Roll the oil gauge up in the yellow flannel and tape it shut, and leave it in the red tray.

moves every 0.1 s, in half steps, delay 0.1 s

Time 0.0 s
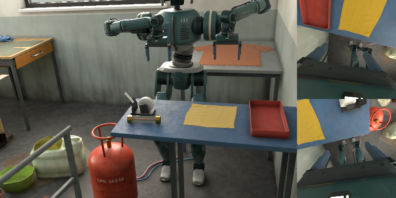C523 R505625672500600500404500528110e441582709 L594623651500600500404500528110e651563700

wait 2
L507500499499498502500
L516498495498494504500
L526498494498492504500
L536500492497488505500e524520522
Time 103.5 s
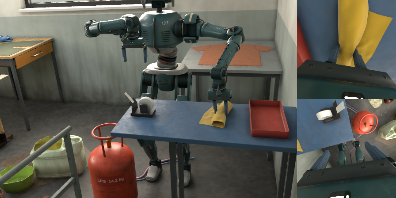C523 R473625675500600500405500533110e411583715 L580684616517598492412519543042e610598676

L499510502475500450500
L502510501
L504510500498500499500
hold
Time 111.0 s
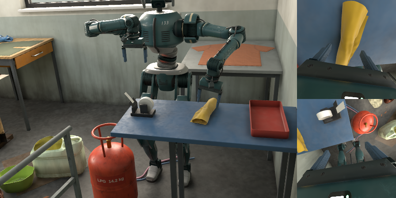C523 R473625675500600500405500533110e411583715 L566673624472595515415468542090e614601680

L508502493519500544500
hold
L497498501
hold
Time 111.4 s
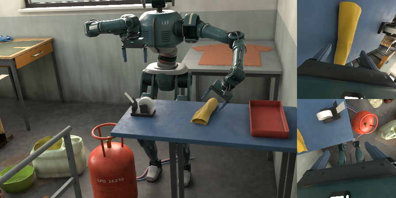C523 R473625675500600501405500533110e411583715 L567674623448582525427442536090e613605679

hold
hold
L493518505
L485532508
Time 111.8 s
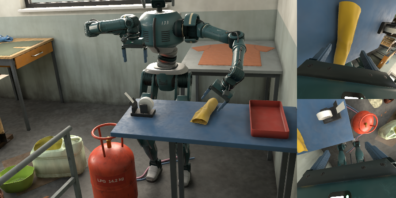C523 R473625675500600501405500533110e411583715 L567675623448582525426443536090e613605679

L482534508
L483526507
L490514506
hold
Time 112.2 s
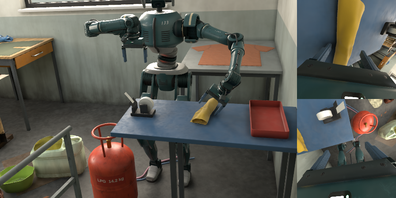C523 R473625675500600501405500533110e411583715 L563680625448582525427443536090e611608678

hold
L496510503500500500460
L493518505500500500460
L491520504502500501460
L491520504502500501460
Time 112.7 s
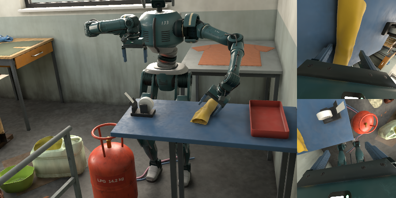C523 R473625675500600500405500533110e411583715 L563682625449582525426443536075e611608678

L491518504502502501464
L491514504
hold
L496504503498500499500
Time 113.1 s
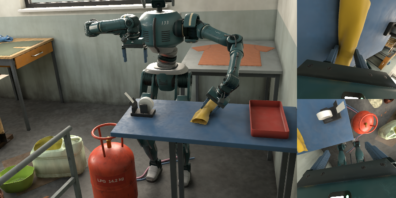C523 R473625675500600501405500533110e411583715 L562684626449582526426443536042e610609678

L499506502493498487500
L501508503487500470500e507470499
L500510504474500443500
L502512505461500420490
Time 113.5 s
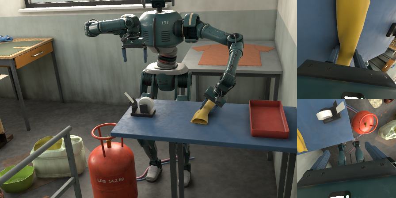C523 R473625675500600500406500533110e411583715 L561684626457588521421452539042e611606678

L503512504455500407500
L504510502452500404500
L503506499453498406500
L504504497458498418500
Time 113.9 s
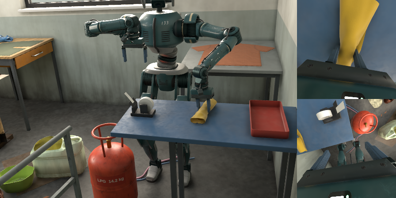C523 R473625675500600500405500533110e411583715 L560685627517598492412519544042e604597672

Re500500500 L501498498473500449500e431516472
L500490500
hold
L501494498
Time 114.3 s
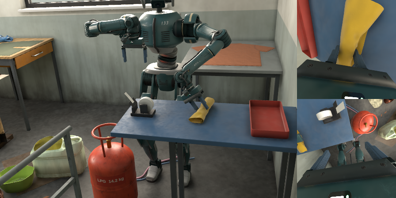C523 R473625675500600501405500533110e411583715 L560684627552581474427558536042e590598666

hold
hold
hold
hold
hold
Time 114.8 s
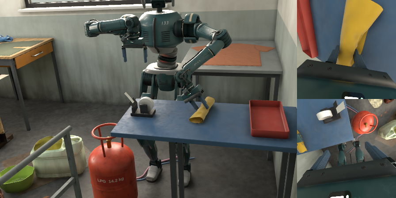C523 R473625675500600501405500533110e411583715 L560683627552581474427558536042e590598666

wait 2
L500494500500500500540
L500488500501500503540
L502476501510500519540
L504466502523500542535
L503458499533500566500
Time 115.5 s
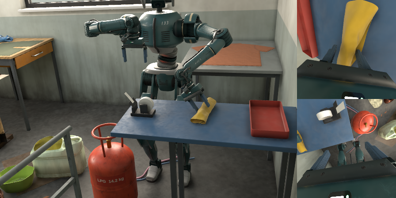C523 R473625675500600501405500533110e411583715 L560679627545587478422550539068e598596669

L503462499542500582500
L507478495545500588500
L514494491544500590500
L516502488541500584500e519536519
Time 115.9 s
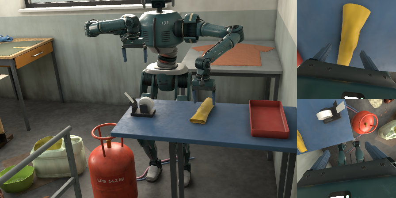C523 R473625675500600500405500533110e411583715 L561673627496600503410495544090e612597678

L516502488533500573500e493538496
L507500492519500544500
L501500498507500517500
hold
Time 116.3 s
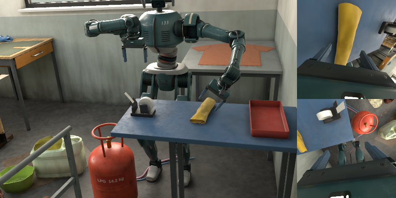C523 R473625675500600501405500533110e411583715 L564674624448582525427443536090e613604679

hold
hold
hold
L494518503
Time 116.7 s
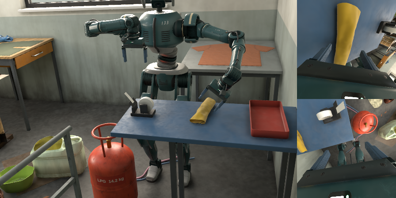C523 R473625675500600501405500533110e411583715 L564674625448582525427442536090e613604679

L487532507
L485534508
L485526508
L490514506
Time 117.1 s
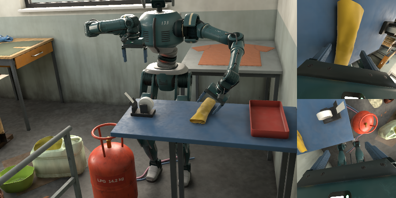C523 R473625675500600501405500533110e411583715 L562679626448582525427442536090e612606678

hold
hold
hold
L497508501500500500460
L492518502500500500460
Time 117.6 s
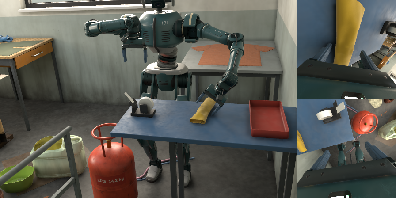C523 R473625675500600501405500533110e411583715 L561680626448582525427443536089e612607678

L491520504500500500460
L491518504500500500460
L493516505500500500468
hold
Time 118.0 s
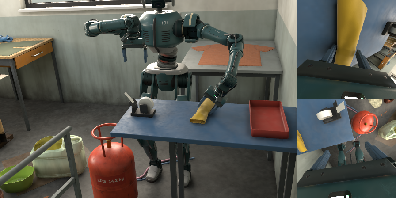C523 R473625675500600500405500533110e411583715 L560683627449582525426443536058e611608678

L495506502
L500506500501500498500
L499510502494500485500
L499512502485500469500
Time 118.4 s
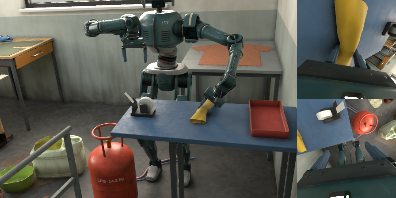C523 R473625675500600500405500533110e411583715 L559684627449582525426443536043e611609678

L500516504472500442500e499454493
L502518505462500418500e481446481
L504516505455500403500
L505514503451500401500
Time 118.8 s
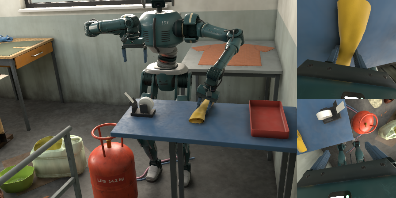C523 R473625675500600500406500533110e411583715 L558684628492600505411490544043e607598674

L505512498453500406500
Re500502500 L505508498459498416500e385516452
L503502499473498449500e427520472
L502496501490500481500
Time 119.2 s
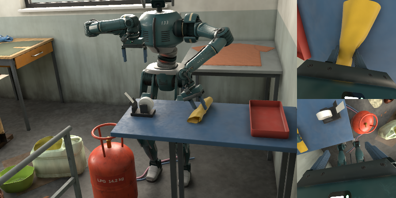C523 R473625675500600500405500533110e411583715 L557684628551582475426557537043e587598665

L504494502
hold
L501498498498500499490
hold
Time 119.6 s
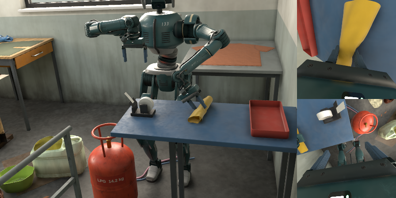C523 R473624675500600500405500533110e411584715 L557683628554580474428560536042e587598665

hold
L500500500
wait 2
L500494500500500500540
L500486500503500504540
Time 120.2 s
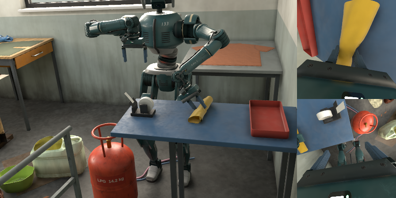C523 R473625675500600501405500533110e411584715 L557683628554580473428560535045e587598665

L500474500511500522540
L503466499522500544532
L504460500535498566500
L504462500542500582500
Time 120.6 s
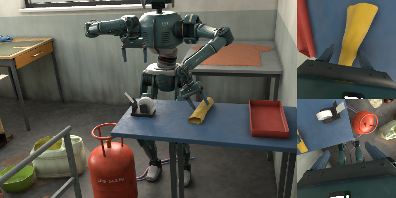C523 R473625675500600501405500533110e411584715 L557678628541589480420545540076e596595668

L506478497544500590500
L511494492546500591500
L516502488543500585500e524538520
L516502488533500573500e500538500
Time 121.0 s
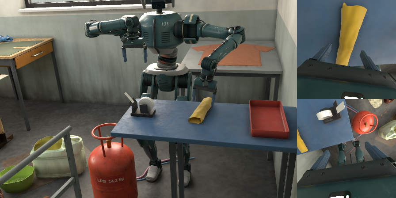C523 R473625675500600500405500533110e411584715 L559673628480597511413477543090e614599679

L508500493519500544500
L501500498507500517500
hold
hold
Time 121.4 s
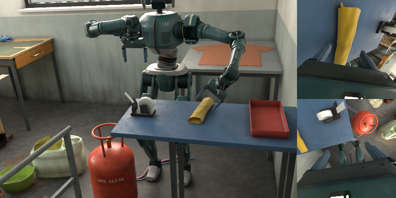C523 R473625675500600500405500533110e411584715 L561673626448582525427442536090e614605679

hold
hold
L494518503
L487534507
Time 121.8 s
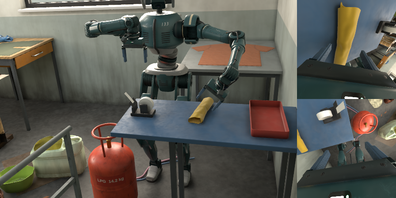C523 R473625675500600500405500533110e411584715 L561675626448582525427443536090e613605679

L485536508
L485524508
L490512506
L496504503
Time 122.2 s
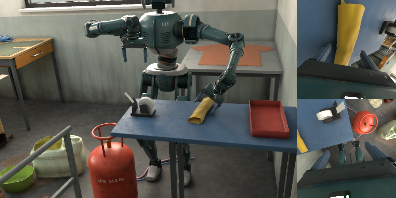C523 R473625675500600501405500533110e411584715 L558680628448582525427443536090e612607679

hold
hold
L496510503500500500460
L491518504500500500460
L491520504500500500460
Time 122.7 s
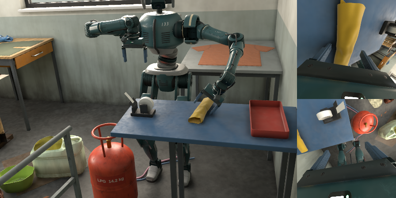C523 R473625675500600501405500533110e411584715 L558681628448582525427443536089e612608679

L488520505502500501460
L491516504502500501463
L491514504
hold
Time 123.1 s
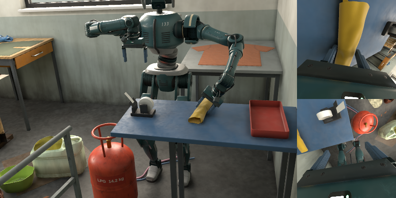C523 R473625675500600500405500533110e411584715 L557684628449583525426444536053e612609678

L497504501500500500500
L502508501493500487500
L501510503485500469500
L500514504473500440500e492454489
